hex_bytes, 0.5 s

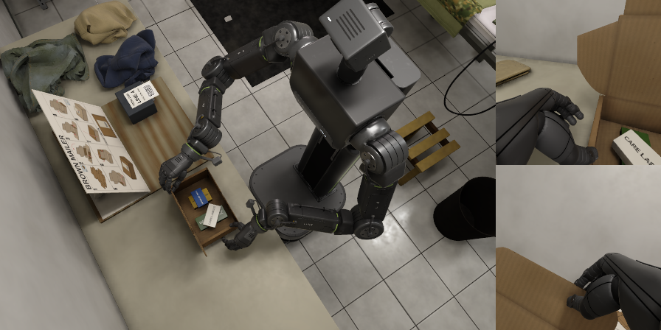R -194 1096 327, -27 78 -57, -71 -56 -43, 0, tips 13 33 104, 17 45 105, 1 42 105, -10 41 102, -23 44 92. L -20 1285 233, -60 76 26, 39 -1 92, 41, tips 13 -13 105, 18 -66 106, 3 -67 105, -11 -67 102, -23 -68 92. Base. Camera 2189, 3 94 35, 100 -3 0

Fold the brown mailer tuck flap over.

82B6967864CE7F76E7FFF8008008008008008008008008008008008008008008008038048008008008007CC7EE80D7F6800800800800800800800800800800800800800800800
